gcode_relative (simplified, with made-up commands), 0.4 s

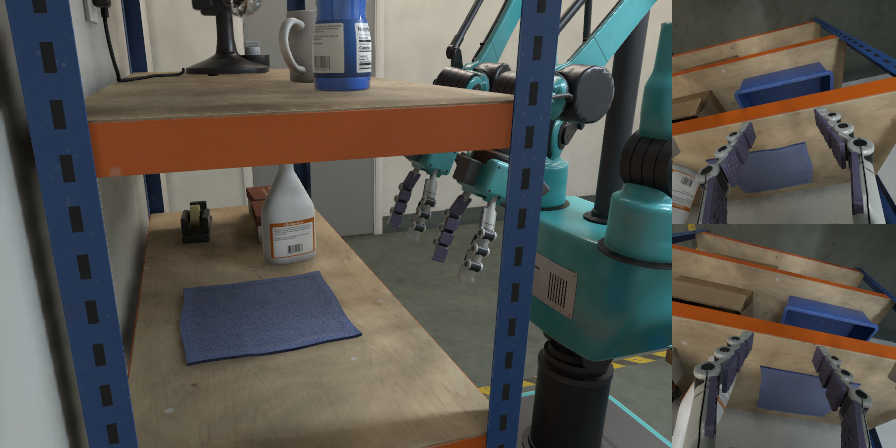R 461 49 885, 36 0 -93, 1 100 0, 75. L 461 237 886, 36 0 -93, 0 100 0, 75. Camera 834 921 1192, -26 -92 -31, -96 27 -2

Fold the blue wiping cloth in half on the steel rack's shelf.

T1 G91 G1 X0.0 Y0.4 Z-11.4
T2 G91 G1 X0.0 Y0.4 Z-11.6
